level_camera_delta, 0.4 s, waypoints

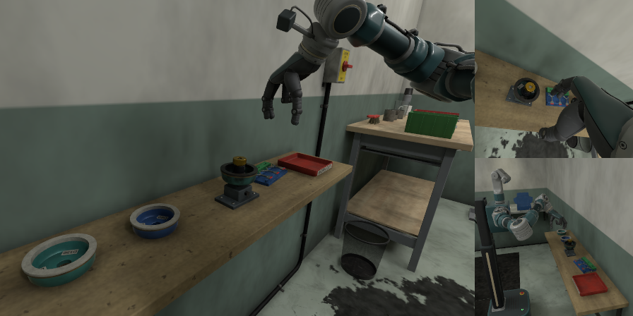R 104 75 562, 1 100 0, -52 1 85, 71, tips 15 3 124, 24 87 125, 6 90 125, -10 40 66, -21 39 60. Base. Camera 1165, 2 31 95, 100 -5 0

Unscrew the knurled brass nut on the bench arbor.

R490513504501534500478t500512500i500489500m500487500r500500500l500500500 B500500500
